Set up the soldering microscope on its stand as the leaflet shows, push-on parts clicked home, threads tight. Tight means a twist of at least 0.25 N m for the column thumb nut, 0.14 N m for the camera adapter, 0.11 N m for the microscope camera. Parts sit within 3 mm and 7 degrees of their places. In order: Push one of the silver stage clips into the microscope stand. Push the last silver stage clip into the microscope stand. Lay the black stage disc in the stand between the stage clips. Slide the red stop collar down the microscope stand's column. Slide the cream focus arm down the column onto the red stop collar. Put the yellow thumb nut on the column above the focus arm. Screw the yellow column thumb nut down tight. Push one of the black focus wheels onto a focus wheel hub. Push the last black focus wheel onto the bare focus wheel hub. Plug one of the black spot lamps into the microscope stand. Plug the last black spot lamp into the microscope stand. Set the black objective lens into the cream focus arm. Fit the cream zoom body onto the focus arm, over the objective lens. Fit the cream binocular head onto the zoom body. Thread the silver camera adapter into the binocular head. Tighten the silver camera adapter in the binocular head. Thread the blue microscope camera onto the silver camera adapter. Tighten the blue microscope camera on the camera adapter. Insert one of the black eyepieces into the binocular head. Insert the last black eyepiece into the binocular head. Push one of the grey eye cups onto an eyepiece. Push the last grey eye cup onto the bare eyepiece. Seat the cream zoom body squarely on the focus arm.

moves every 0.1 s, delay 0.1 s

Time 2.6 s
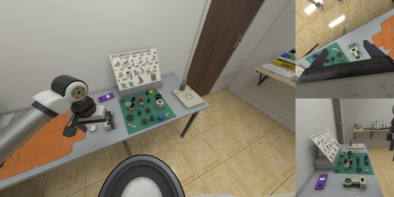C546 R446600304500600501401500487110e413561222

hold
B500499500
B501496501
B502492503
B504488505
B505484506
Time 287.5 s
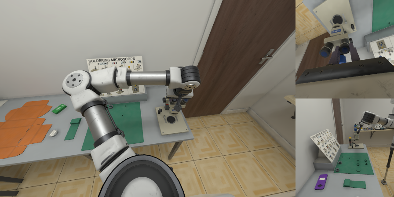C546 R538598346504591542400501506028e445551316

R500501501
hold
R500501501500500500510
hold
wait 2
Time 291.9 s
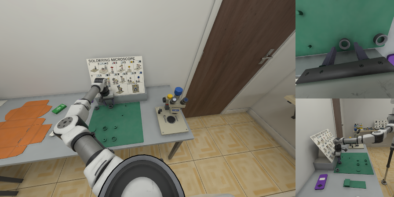C546 R420659388500600501403500477055e425590298

R500512500
R500512500
R500508500
hold
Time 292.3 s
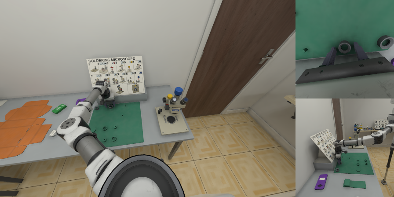C546 R420664388500600501403500477055e425593298

hold
R500500500499500500460
R500500500499500500460
R500500500500500500460
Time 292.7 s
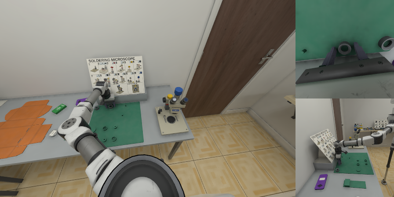C546 R420665388500600500403500477055e426593298

hold
R500500500500500500460
R500500500500500500490
R500500500500500500490
R500500500500500500490
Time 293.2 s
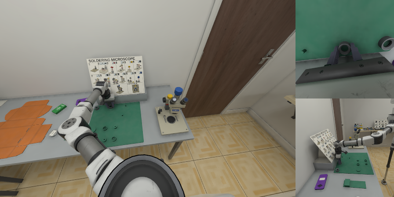C546 R420665388500600500403500477035e426593298

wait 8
R500489500
R502478499
R508466497501500500500e493490493
R517461493501501500500e490488487
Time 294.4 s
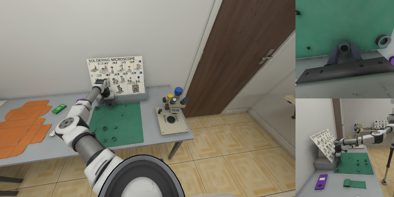C546 R421659388500600501403500478035e425591298

R531462488502502500500e487485482
R543466484503503499500e487488481
R550468482504503499500
R551469481504503499500
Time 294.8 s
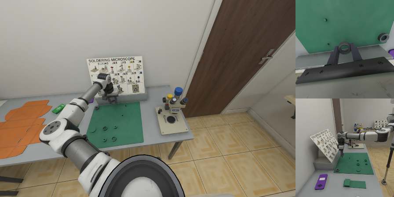C546 R435643383500600505402501481035e420586291

R552468481504503499500
R551468481504503499500
R552469482504503500500
R551469482504503500500e501492503
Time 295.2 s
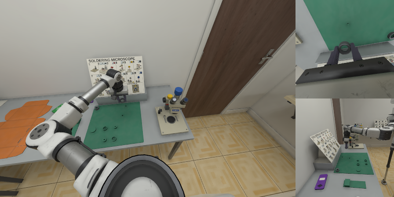C546 R456630375500599512401502485035e417581286

R552469482504503499500e502491505
R551469482504503499500e504487509
R551468482504504500500
R551469482504504500500
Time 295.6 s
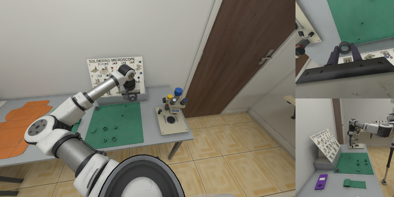C546 R478617367501598519401503489035e418576288

R551468482505503500500
R551469482504503500500
R551468482504503500500
R551468482504503500500
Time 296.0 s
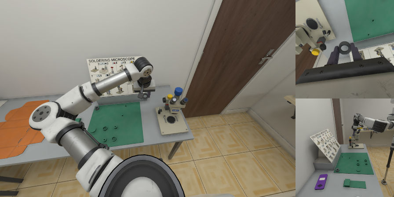C546 R499603359502597525400503494035e423568296

R550469482505503500500e525477526
R550469482505503500500e529477527
R550469483504503500500
R551468483504503501500
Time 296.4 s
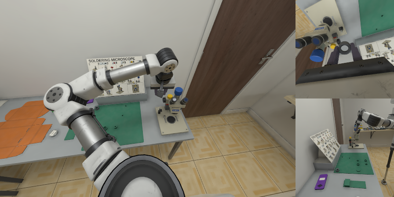C546 R521589351503595532400503499035e433557307

R551469482505503501500
R551472482505503500500
R551483482505503500500
R547498484505503500500
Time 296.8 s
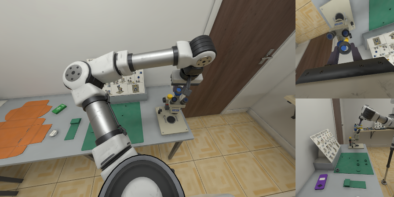C546 R543577344503593538400502503035e450543317

R529520491504503500500
R511535498
R500535504
R499526506500500500500
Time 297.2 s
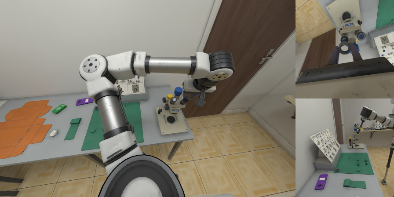C546 R553586340504591542400501506035e461541322

R500514504
hold
hold
hold
R500502501
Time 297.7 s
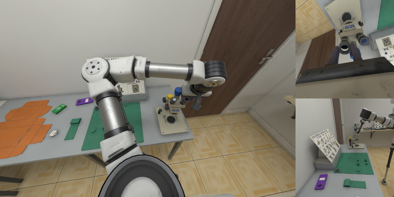C546 R553591342504591542400501506035e461543323

R501505502
R501506503500501500500
R500506503
R500506503
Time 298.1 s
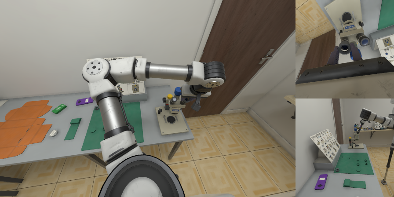C546 R553593343504591542400501506035e461544323

R500506503
hold
hold
R500503501
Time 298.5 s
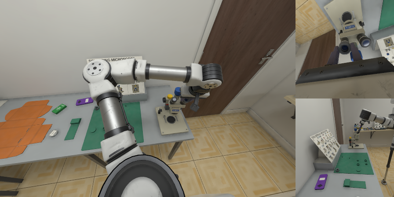C546 R553595344504591542400501507035e461545324

R500505502
R499506503
R499508503
R499509504
R499510504
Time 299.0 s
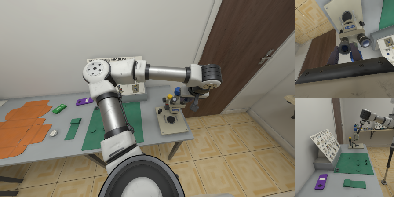C546 R554595344504590543400501507035e460546324

hold
hold
R499508503
R499506502
R499504501
